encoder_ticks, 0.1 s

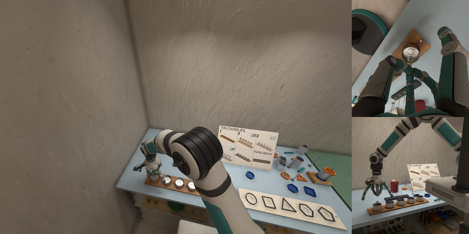R joints -51 37 100 -1 43 63, 407 429 952, 1 0 -100, 98 -21 1, 0, tips 0 -5 132, 89 -29 145, 6 6 133, -6 6 133, -94 -30 143. Torso joints 748. Base. Camera 27 207 1709, 79 15 -59, 19 -98 0
1466,2470,3183,2042,2537,2770,0,0,-5,132,89,-29,145,6,6,133,-6,6,133,-94,-30,143,748,0,0,2048

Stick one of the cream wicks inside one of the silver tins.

1465,2480,3182,2046,2528,2768,0,0,-1,129,89,-29,145,1,2,129,-1,5,130,-92,-30,144,748,0,0,2048
